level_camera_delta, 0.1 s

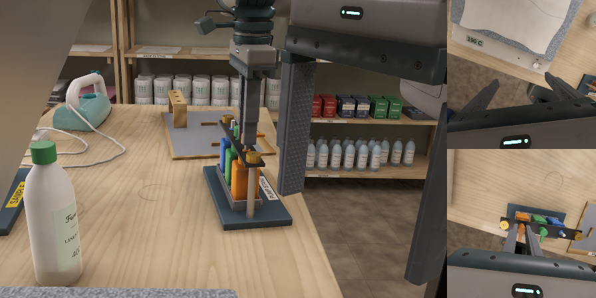R 51 261 744, 0 100 0, -21 0 98, 21. L 102 168 297, 0 100 0, -51 0 86, 128. Base. Camera 1278, 1 36 93, 100 -3 0

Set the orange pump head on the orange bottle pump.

R500506500500500500490 L499501500500500500500 B500500500
